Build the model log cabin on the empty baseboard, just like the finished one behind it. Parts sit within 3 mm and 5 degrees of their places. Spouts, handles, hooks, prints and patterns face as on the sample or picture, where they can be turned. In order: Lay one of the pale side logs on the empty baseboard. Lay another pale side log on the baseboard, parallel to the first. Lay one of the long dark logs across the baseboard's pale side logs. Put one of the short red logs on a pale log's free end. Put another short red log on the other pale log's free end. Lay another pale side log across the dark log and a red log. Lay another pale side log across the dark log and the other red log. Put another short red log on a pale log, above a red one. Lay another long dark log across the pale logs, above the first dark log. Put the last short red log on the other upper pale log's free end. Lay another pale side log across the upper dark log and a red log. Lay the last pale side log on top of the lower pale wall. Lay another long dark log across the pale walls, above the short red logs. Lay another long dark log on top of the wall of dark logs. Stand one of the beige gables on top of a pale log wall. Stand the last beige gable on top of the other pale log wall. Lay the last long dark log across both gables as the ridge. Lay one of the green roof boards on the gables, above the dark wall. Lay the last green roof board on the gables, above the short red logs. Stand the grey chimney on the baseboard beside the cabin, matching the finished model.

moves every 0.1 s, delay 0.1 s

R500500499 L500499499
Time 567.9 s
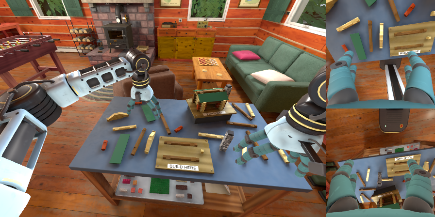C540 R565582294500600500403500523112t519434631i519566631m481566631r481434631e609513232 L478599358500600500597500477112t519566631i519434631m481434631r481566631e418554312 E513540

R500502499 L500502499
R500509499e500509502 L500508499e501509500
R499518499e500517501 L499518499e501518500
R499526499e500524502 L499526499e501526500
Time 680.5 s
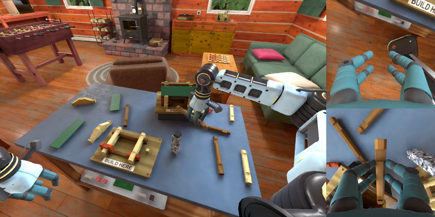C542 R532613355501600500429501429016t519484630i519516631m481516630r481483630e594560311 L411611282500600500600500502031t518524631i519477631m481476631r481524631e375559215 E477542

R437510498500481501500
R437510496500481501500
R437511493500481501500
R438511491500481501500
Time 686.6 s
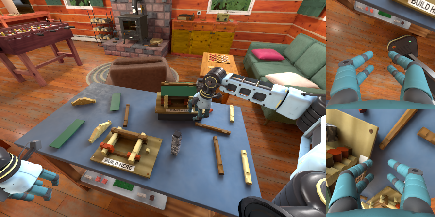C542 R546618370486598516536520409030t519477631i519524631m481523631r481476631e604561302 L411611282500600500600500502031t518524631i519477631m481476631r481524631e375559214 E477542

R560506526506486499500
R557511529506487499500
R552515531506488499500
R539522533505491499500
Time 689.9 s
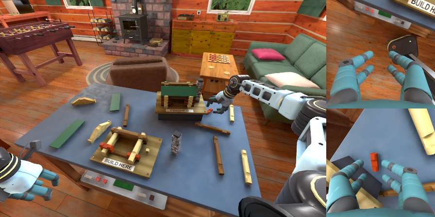C542 R576632393482596523557529423036t519456631i519508628m481509628r481457631e600564307 L411611282500600500600500502031t518524631i519477631m481476631r481524631e375559214 E477542

Ri500496499m500496499
Ri500496499m500496499r500499500
R499499499i500496499m500496499
R498503500500499500500i500496499m500496499
R497508502500498500500i500496499m500496499
R497512504500496500500m500496499
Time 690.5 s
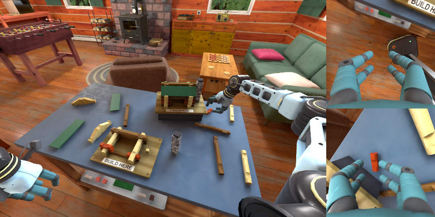C542 R576633394482596523558529424030t519456631i519503626m481504626r481455631e599565307 L411611282500600500600500502031t518524631i519477631m481476631r481524631e375559214 E477542

R496514505500496500500i500498499
R497515504
R498515502500498500500i500499500m500499500
R499513500m500499500
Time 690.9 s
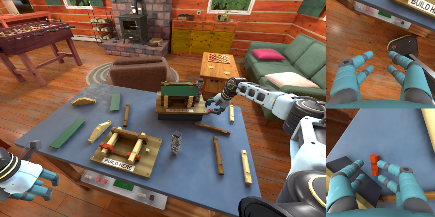C542 R574639396481596522561529426028t519456631i519500625m481501626r481456631e595567310 L411611282500600500600500502031t518524631i519477631m481476631r481524631e375559214 E477542

R500511499
R499508499
R499506499
hold
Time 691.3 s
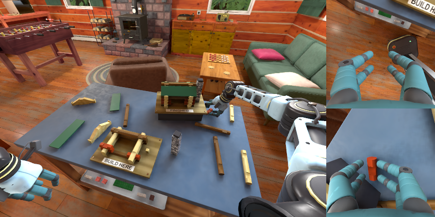C542 R574643396481596522561529427028t519456631i519500626m481500626r481456631e594569311 L411611282500600500600500502031t518524631i519477631m481476631r481524631e375559214 E477542

hold
hold
hold
Rt500511500r500507500
Rt500507502r500505501
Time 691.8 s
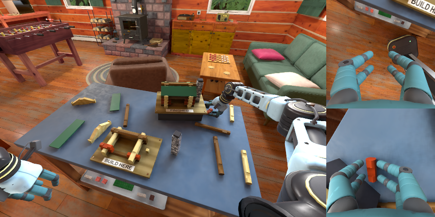C542 R574644396481596522561529427026t519458631i519500626m481500626r481456631e594569311 L411611282500600500600500502031t518524631i519477631m481476631r481524631e375559214 E477542

hold
Rt500505502r500503501
Rt500507501r500503501
Rt500508500r500504501
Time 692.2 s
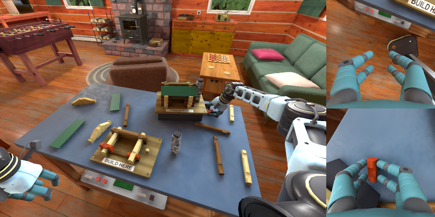C542 R574643396481596522561529427018t519466633i519500626m481500626r481462632e594569311 L411611282500600500600500502031t518524631i519477631m481476631r481524631e375559214 E477542

Rt500509500r500504501
Rt500511499i500498499r500505501
Rt500511498i500497498r500505500
Rt500511498i500495497r500505500
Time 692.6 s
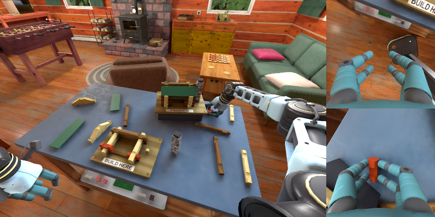C542 R574643396481596522561529427016t519470634i519502627m481500626r481466633e594569311 L411611282500600500600500502031t518524631i519477631m481476631r481524631e375559214 E477542

Rm500499499r500506500
Ri500495497m500498498
hold
hold
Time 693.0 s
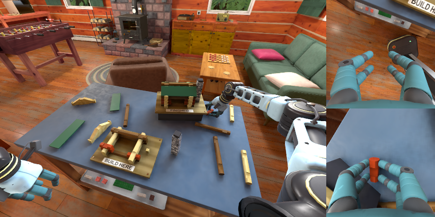C542 R574643396481596522561529427016t519471633i519503626m481501626r481468633e594569311 L411611282500600500600500502031t518524631i519477631m481476631r481524631e375559215 E477542

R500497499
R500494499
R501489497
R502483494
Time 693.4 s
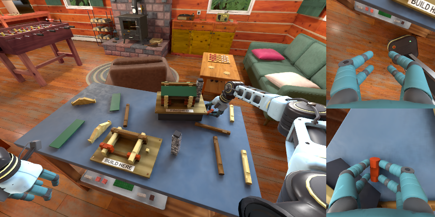C542 R574642396481596522561529426016t519472633i519504627m481501626r481468633e595568310 L411611282500600500600500502031t518524631i519477631m481476631r481524631e375559214 E477542

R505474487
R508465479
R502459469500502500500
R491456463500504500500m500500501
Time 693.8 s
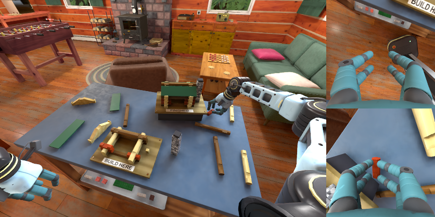C542 R576631389481596523561529426004t519479632i519499624m481499625r481471633e603563303 L411611282500600500600500502031t518524631i519477631m481476631r481524631e375559214 E477542

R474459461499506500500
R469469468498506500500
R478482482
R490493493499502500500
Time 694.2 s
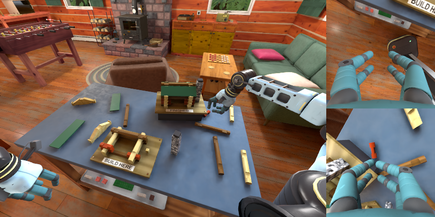C542 R568619379484596523556529422002t519480632i519498624m481500626r481471633e609560297 L411611282500600500600500502031t518524631i519477631m481476631r481524631e375559215 E477542

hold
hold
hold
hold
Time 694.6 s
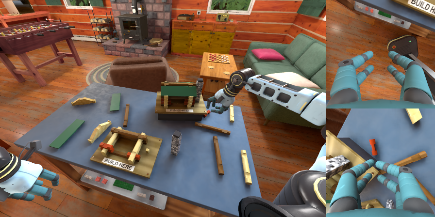C542 R567619378484596523555528422002t519480632i519498624m481500626r481471633e609560296 L411611282500600500600500502031t518524631i519477631m481476631r481524631e375559214 E477542

R502499507498501499500t500499499i500516506m500515504r500507498
R505499517496502497500t500497499i500526507m500523505r500505498
R508499529494503496500
R510500536493503495500i500515503
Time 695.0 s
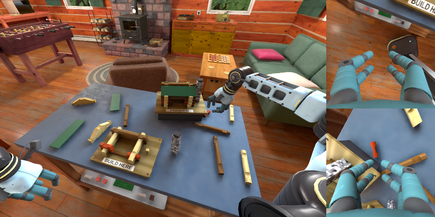C542 R569619384486597519554523419023t519478631i519517630m481517630r481476632e604561302 L411611282500600500600500502031t518524631i519477631m481476631r481524631e375559215 E477542

R512505542492504494500m500506501
R512511543491504493500
R509522533493504494500
R505530519
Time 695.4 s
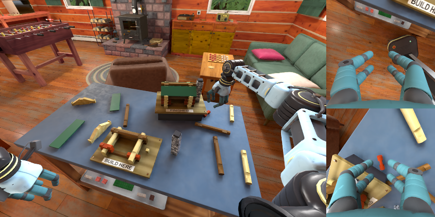C542 R573623398493599508552511415030t519477631i519523631m481523631r481477631e585563317 L411611282500600500600500502031t518524631i519477631m481476631r481524631e375559214 E477542

R503531508499501497500
R502525502
R501515499
hold
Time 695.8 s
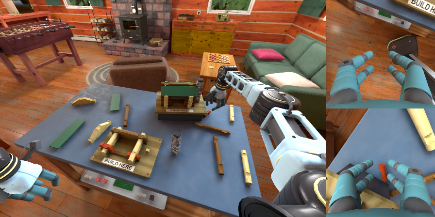C542 R574633400495600507551508415030t519477631i519523631m481523631r481477631e578567320 L411611282500600500600500502031t518524631i519477631m481476631r481524631e375559214 E477542

hold
R500500499
hold
hold
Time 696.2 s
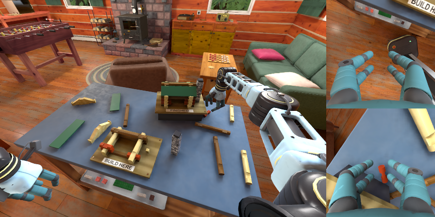C542 R574633400496600507551508415030t519477631i519523631m481523631r481477631e578567320 L411611282500600500600500502031t518524631i519477631m481476631r481524631e375559214 E477542

R500502498
R500505498
R500510498
R500512498
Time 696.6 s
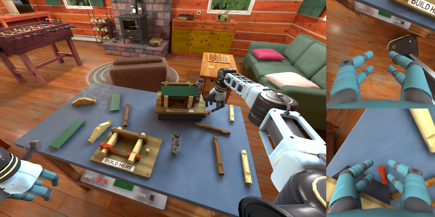C542 R574635400496600507551508415030t519477631i519523631m481523631r481477631e577568320 L411611282500600500600500502031t518524631i519477631m481476631r481524631e375559214 E477542

R500514498
R500514498
R500512498
R500508498
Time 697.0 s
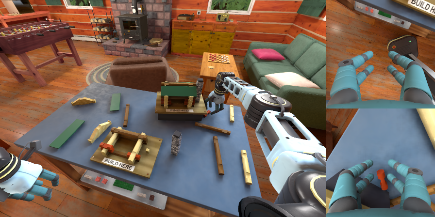C542 R574640400496600507552508415030t519477631i519523631m481523631r481477631e575571321 L411611282500600500600500502031t518524631i519477631m481476631r481524631e375559214 E477542

R500504498
hold
R500500498
hold
hold
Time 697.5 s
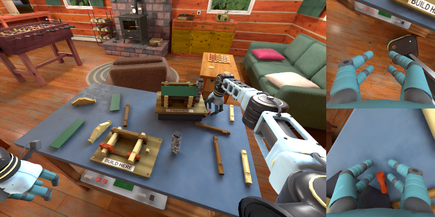C542 R574642400496600507551508415030t519477631i519523631m481523631r481477631e574571321 L411611282500600500600500502031t518524631i519477631m481476631r481524631e375559214 E477542

Rt500504500i500495500m500495500r500505500
hold
Rt500504500i500495500m500495500r500505500
Rt500504500i500495500m500495500r500505500
Rt500504500i500495500m500495500r500505500
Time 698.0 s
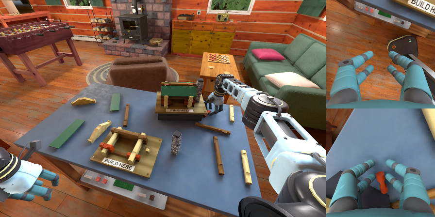C542 R574642400496600507551508415020t519481631i519518631m481518631r481482631e574571321 L411611282500600500600500502031t518524631i519477631m481476631r481524631e375559214 E477542

Rt500504500i500495500m500495500r500505500
Rt500504501i500495500m500500499r500501500
Rt500504500i500495500m500500499r500500499
Rt500505500i500495500
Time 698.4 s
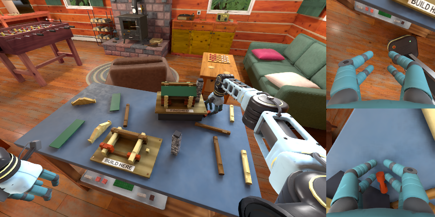C542 R574642400496600507551508415010t519486631i519512631m481517631r481482632e574571321 L411611282500600500600500502031t518524631i519477631m481476631r481524631e375559214 E477542

Rt500505500i500495500
Rt500505500i500495500
Rt500505500i500495500
Ri500498500
